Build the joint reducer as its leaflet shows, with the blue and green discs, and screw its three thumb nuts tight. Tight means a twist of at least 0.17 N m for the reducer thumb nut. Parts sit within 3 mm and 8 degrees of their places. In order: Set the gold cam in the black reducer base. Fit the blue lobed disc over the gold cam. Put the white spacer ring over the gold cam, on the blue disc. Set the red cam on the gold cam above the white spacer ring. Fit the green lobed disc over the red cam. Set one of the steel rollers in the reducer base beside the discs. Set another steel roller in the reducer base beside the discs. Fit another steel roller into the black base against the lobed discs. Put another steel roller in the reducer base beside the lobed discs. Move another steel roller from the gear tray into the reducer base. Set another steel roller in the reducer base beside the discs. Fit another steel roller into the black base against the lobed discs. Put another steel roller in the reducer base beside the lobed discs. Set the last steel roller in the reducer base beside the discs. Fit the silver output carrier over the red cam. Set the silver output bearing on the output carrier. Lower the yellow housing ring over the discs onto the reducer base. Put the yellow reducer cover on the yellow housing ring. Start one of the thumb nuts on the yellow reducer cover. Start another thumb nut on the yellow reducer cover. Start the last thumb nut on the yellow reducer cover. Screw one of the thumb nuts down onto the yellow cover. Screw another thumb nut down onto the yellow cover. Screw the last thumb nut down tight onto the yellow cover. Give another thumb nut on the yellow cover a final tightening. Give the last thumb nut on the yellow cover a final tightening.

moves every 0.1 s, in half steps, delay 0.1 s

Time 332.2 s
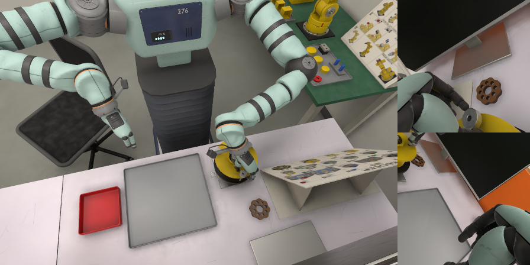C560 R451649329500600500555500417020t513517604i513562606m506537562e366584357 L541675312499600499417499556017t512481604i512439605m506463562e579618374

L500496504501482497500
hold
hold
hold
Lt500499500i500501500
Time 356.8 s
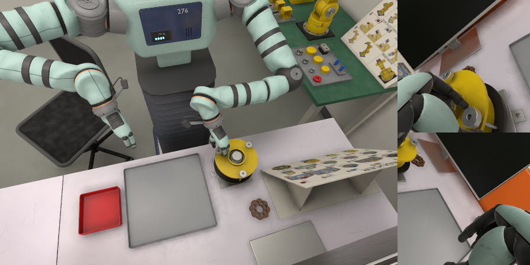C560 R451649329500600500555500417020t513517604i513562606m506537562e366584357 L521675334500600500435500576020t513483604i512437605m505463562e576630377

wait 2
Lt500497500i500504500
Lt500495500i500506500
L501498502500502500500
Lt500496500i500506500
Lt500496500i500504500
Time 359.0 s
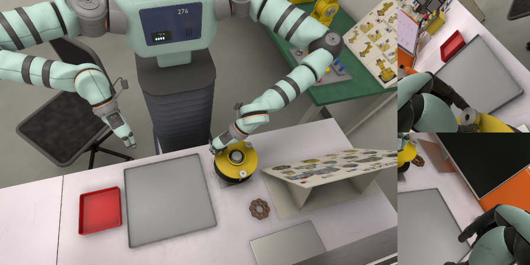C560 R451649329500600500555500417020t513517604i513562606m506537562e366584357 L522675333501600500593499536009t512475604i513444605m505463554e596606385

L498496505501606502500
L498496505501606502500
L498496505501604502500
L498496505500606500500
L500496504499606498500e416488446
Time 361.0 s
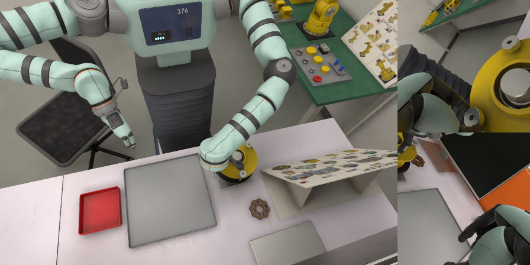C560 R451649329500600500555500417020t513517604i513562606m506537562e366584357 L521675334500600500489500401014t515480604i513444605m505462553e560610362

L505498502500398500500t499501500i500497500m500501504
L503498503500394500500t498500500m500500505e571506535
L503498503500394500500m500500505
L503496503500394500500m500500505
L502496504499394503500t499500500m500501504
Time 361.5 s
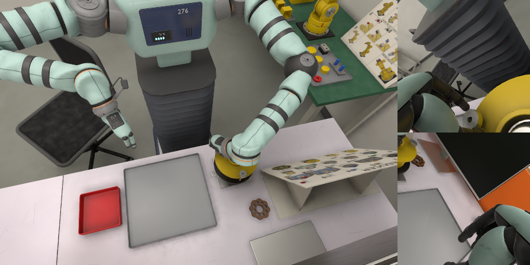C560 R451649329500600500555500417020t513517604i513562606m506537562e366584357 L521675334501600500576500435018t514481604i513440605m505462558e577612370

L501498502499394503500m500500502e569490555
L503498501499392503500m500500501
L503498503498394501500m500500501
L502498504498402501500
L500496504499412503500m500500501e520474517
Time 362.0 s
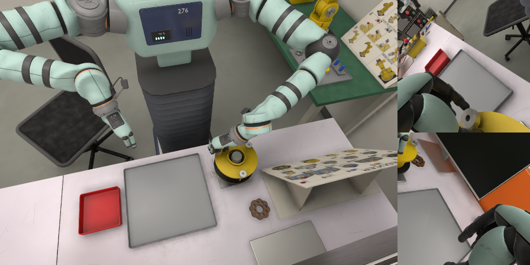C560 R451649330500600500555500417020t513517604i513562606m506537562e366584357 L522675333502600500596498528017t513482604i513440605m505463561e594607383

L496496506501414502500e515528526
L498496505500406500500
L501496502497398499500
L500496500496396500500
L499496498496394500500
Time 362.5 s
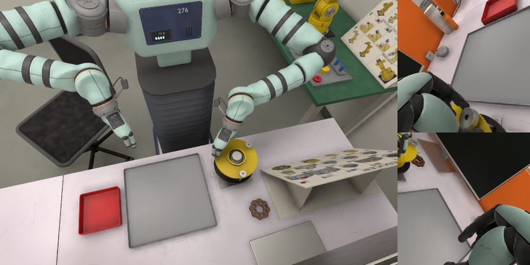C560 R451649330500600500555500417020t513517604i513562606m506537562e366584357 L521675334500600502538498592017t513482604i513440605m505463562e596614388

L500496500497392499500
L498496501499392498500
L499498503498394496500e420542454
L499496503498416494500
L498494501498458496500
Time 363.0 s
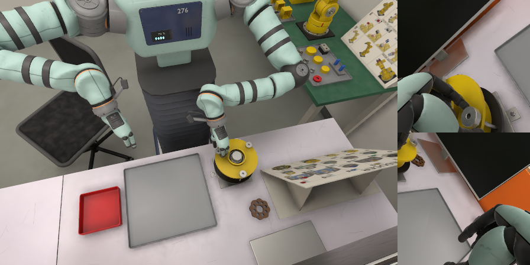C560 R451649329500600500555500417020t513517604i513562606m506537562e367584357 L521675334499600500444499583017t513482604i513440605m505463562e581628380

hold
hold
hold
hold
Lt500495500i500505500
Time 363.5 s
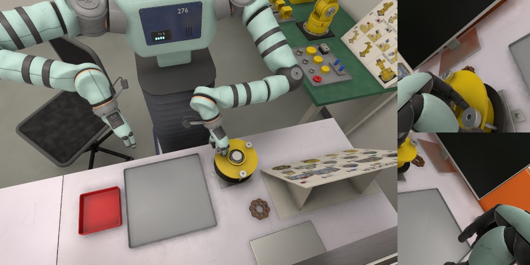C560 R451649330500600500555500417020t513517604i513562606m506537562e366584357 L521675333500600500435500576017t513482604i513440605m505463562e576629377

hold
L502498504i500505500
L502498504500502500500t500496500i500499500
L500498504500508500500t500496500i500499500
L500498504500518500500
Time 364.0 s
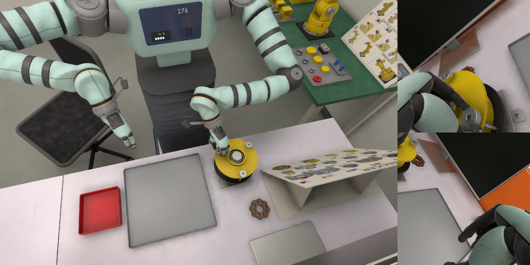C560 R451649329500600500555500417020t513517604i513562606m506537562e366584357 L521675333500600500436500577011t513476604i513442606m505463562e576629377

L501498502500550500500
L503498501500586500500t500497499i501507499
L503498503498604501500t500492498i501513497m500500497e574456540
L503496503499608503500t500488496i502516496
L503496501501608502500
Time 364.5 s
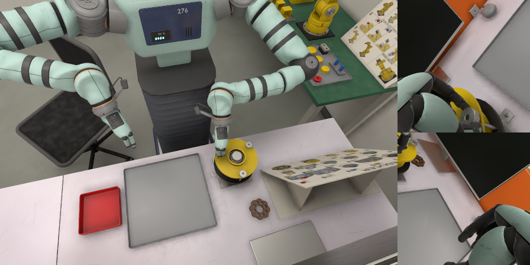C560 R451649329500600500555500417020t513517604i513562606m506537562e366584357 L521675334501600500498500600009t514474604i513443606m506463561e588625384

L502496504501606502500t499487496i502515496m500500497
L503496503499600503500
L503496501500596504500m500500497e505424481
L504496498501590502500m500500497
L505496496498584501500e486482478
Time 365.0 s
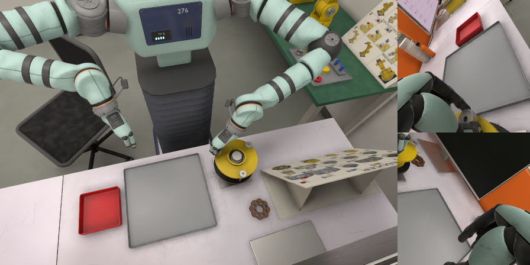C560 R451649330500600500555500417020t513517604i513562606m506537562e366584357 L521675334501600501581499559007t514473604i513444605m506463557e597608387

L503496497501586502500
L503494497501596502500m500500498
L501494497502604504500
L499496498501606502500
L497496497501606502500
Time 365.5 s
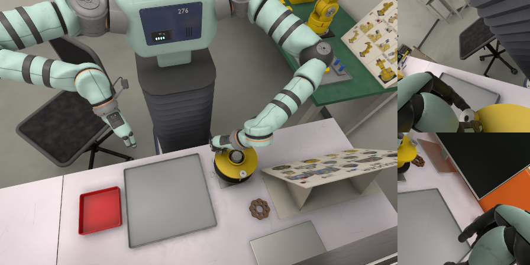C560 R451649330500600500555500417020t513517604i513562606m506537562e366584357 L522675334500600500597500474007t516473604i513444605m506463553e590610380

L497494499500606500500t496488496m500499499
L497494499500606500500e416492445
L496496500499606498500
L496494500499606498500
L496494502499606498500
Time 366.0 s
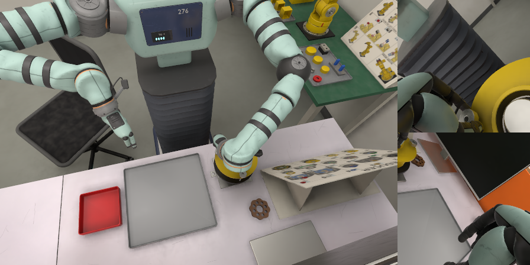C560 R451649329500600500555500417020t513517604i513562606m506537562e366584357 L522675333499600500530500405008t515474604i513445605m506462552e570611366

L494494502499594498500
L495496504499554498500
L495494504500518500500
hold
hold
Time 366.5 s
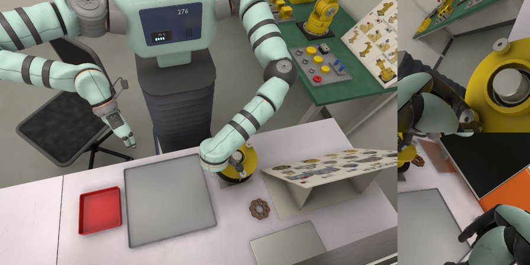C560 R451649329500600500555500417020t513517604i513562606m506537562e366584357 L522675333499600500477500403008t515474604i513445605m506462552e560610362

Lt497492498i501508498
L496496506500498500500t499498500i500502500
Lt500501500i500499500
L497496503500496500500t500501500i500498500
L497496503500492500500t499501500i500498500
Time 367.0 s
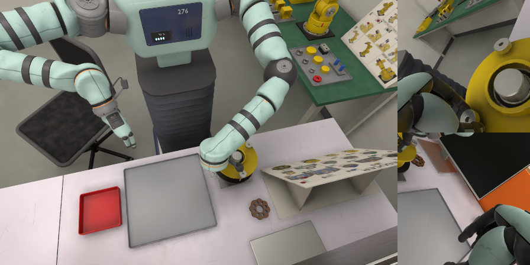C560 R451649329500600500555500417020t513517604i513562606m506537562e366584357 L522675333499600500478500402011t516476605i513444606m506462552e560610362

L499496503500484500500t499502500i500498500
L502496504500450500500t499504500i500496500
L502498504500414500500t499503499
L502498504500398500500t499503499i500498499m500500501e557504526
L502496504501394502500t499502500m500501504
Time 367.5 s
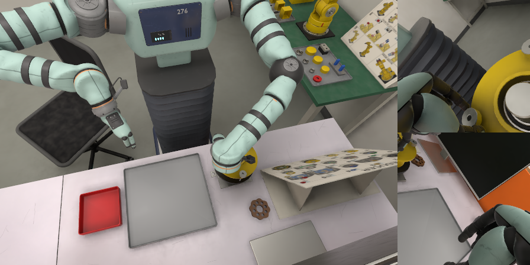C560 R451649329500600500555500417020t513517604i513562606m506537562e366584357 L521675333500600500525500403017t515480605i513439606m506462552e565611364

L503496503501394502500t498501500i500501500m500502506
L502498504501394502500m500502506
L501498502500394500500m500500505e575496553
L501496502500394500500m500499504
L502496504499392503500
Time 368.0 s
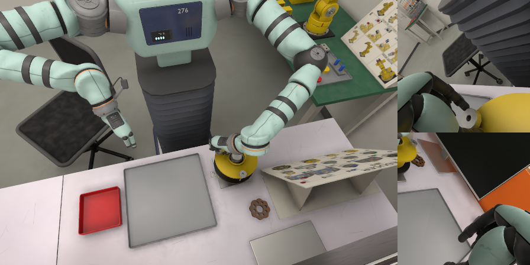C560 R451649329500600500555500417020t513517604i513562606m506537562e366584357 L522675333501600500595499469017t513481604i513440605m506464560e585611376

L502498504498394501500
L502498504498404501500
L500496504499416503500
L497496508499416503500e516518523
L496496506498408501500
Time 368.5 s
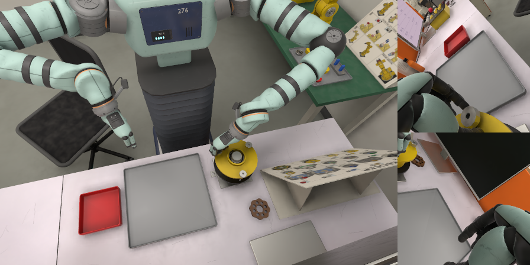C560 R451649330500600500555500417020t513517604i513562606m506537562e366584357 L522675334501600501583499556017t513481604i513440605m506463562e596603385

L498496501498400501500
L500496500498396501500
L500496500497394499500
L498498501497392497500
L499498503498394496500
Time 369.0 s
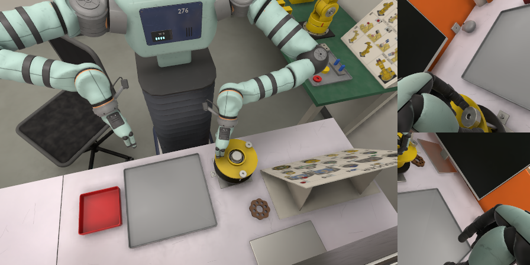C560 R451649330500600500555500417020t513517604i513562606m506537562e366584357 L522675334499600501501499600017t513481604i513440606m506463562e593619386

L499496503500394496500e422542455
L499496503500412496500
L498496501498454496500
L499496503
hold
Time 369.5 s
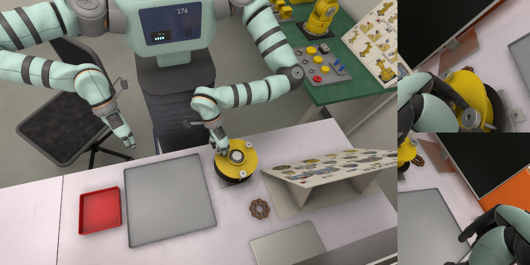C560 R451649329500600500555500417020t513517604i513562606m506537562e367584357 L521675333499600500435500576017t513481604i513440606m506463562e577628377

hold
hold
Lt500499500i500502500
Lt500496500i500506500
hold
L502498504500502500500t500496500i500501500
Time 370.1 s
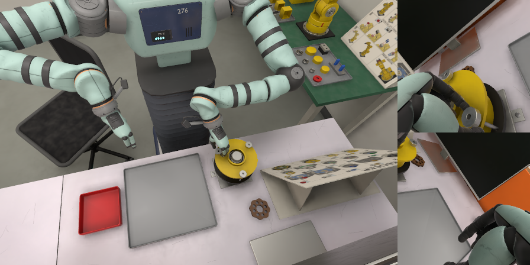C560 R451649329500600500555500417020t513517604i513562606m506537562e366584357 L521675334500600500435500576014t513479604i513441606m506463562e576628377

L502498504500508500500t499496500
L500498504500518500500
L501498502500550500500t500499500i501505499
L501498502501586502500t501496499i501510498m500501499
L502496504499602503500t501492498i501513497m500500497e572458541
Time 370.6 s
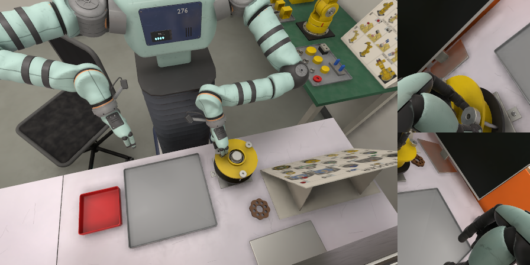C560 R451649329500600500555500417020t513517604i513562606m506537562e366584357 L521675334500600501459499591011t513476605i513442606m506463562e580628380

L502496504498608501500t501490497i502514496
L502496504499608503500t500489497i502515496m500500497
L500496504501606502500m500500497
L500496504501600502500
L499496503502592504500m500500497e505424481
